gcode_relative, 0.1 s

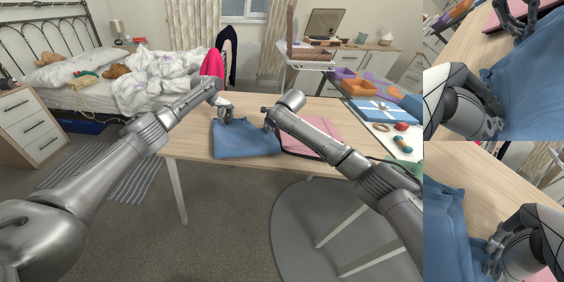R 818 -146 779, 2 5 -100, 100 0 2, 9, tips 17 39 133, 25 64 135, 7 63 135, -11 59 131. L 847 64 780, -1 -3 -100, -56 83 -2, 1, tips 17 -43 134, 24 -60 135, 7 -59 134, -11 -56 131. Base. Camera 139 14 1254, 75 13 -65, 16 -99 0

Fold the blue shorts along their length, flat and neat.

T1 G91 G1 X0.0 Y0.0 Z0.0 A0.0 B0.0 C0.0 S10.0
T2 G91 G1 X4.3 Y0.3 Z-0.8 A0.2 B-0.1 C-0.6 S3.4
